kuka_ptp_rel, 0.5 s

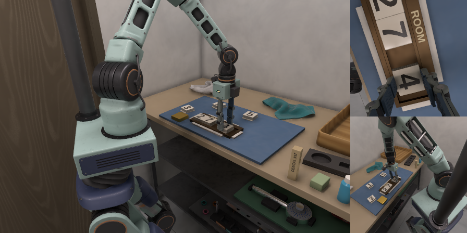R joints -48 38 -38 119 40 37 49, 432 120 50, -1 0 -100, 92 40 0, 46. Torso joints 374. Base. Camera -4 -683 531, 24 87 -44, 95 -30 -6

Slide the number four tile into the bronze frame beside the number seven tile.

PTP_REL {A1 -4.65, A2 -0.39, A3 0.24, A4 0.56, A5 -0.13, A6 -0.39, A7 4.73}
GRIP(34.6)
